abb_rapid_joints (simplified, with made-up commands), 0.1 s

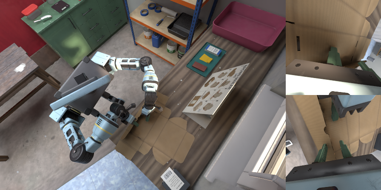R joints 150 24 -90 109 86 -92 1, 536 -67 885, 42 -4 -91, 90 -10 42, 40. L joints 130 26 -80 89 102 -69 55, 594 5 836, 9 -54 -84, -14 -84 53, 0. Torso joints 204. Base. Camera 786 -182 1841, -28 32 -91, 88 45 -12
T_ROB_R: MoveAbsJ [150.0,24.4,-90.2,109.2,86.0,-91.6,0.6], v10, fine, tool0;
T_ROB_R: g_MoveTo 40.5;
T_ROB_L: MoveAbsJ [130.3,26.3,-80.1,88.8,101.8,-69.0,54.9], v10, fine, tool0;
T_ROB_L: g_MoveTo 0.0;
Set_torso [204.4];
Set_base [0.0,0.0,0.0];

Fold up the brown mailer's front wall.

T_ROB_R: MoveAbsJ [149.0,24.4,-91.0,108.2,84.7,-90.8,-0.2], v100, fine, tool0;
T_ROB_L: MoveAbsJ [129.6,26.0,-81.2,88.4,101.1,-69.3,54.6], v150, fine, tool0;
Set_base [-0.1,0.0,0.0];
